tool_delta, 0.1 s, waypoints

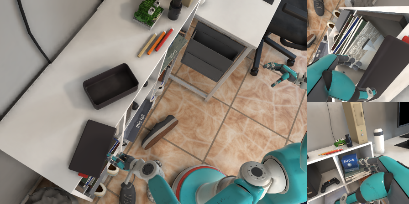R 533 848 457, -90 38 -22, -27 -8 96, 63, tips 10 -8 81, 14 69 82, 3 70 83, -8 70 80, -19 69 68. L -23 909 163, -87 0 49, 0 -100 0, 41, tips 10 -5 82, 16 -56 82, 4 -56 83, -7 -26 44, -14 -26 40. Camera 917, 12 92 36, 99 -13 0

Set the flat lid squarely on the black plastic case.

R501500500500500500500 L503501511501501500501t500500500i500500501m500500500r500500499l500500500
